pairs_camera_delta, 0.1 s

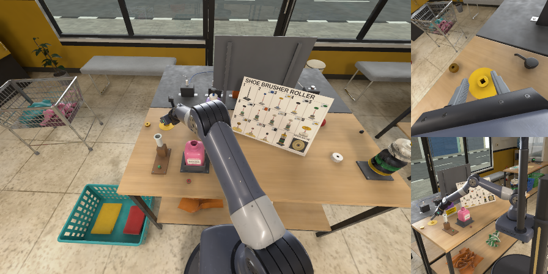R -223 -105 971, -51 3 86, 73 -52 45, 52. Base. Head 2 50. Camera 733, 0 -65 -76

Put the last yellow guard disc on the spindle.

position x=+0 y=+2 z=+3 rotation rx=+0.2 ry=+0.0 rz=+0.2
